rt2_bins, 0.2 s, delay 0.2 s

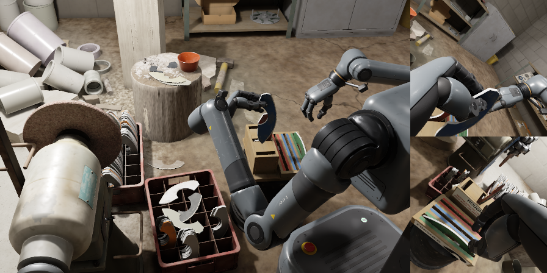R 455 -111 482, 1 -4 -100, 30 95 -4, 15, tips 17 31 123, 25 63 124, 6 62 124, -13 40 66. L 480 113 595, -41 -90 -14, -91 40 10, 0, tips 16 -38 123, 24 -53 125, 6 -54 125, -13 -48 121. Base. Camera -305 760 1302, 66 -38 -65, -48 -88 2

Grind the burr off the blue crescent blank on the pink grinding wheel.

0 134 115 143 131 129 122 216 128 128 128 128 128 128 128 128 128 128 128 128 128 128 128 128 128 128 255 129 129 129 128 128 128 128 128 128 128 128 128 128 128 128
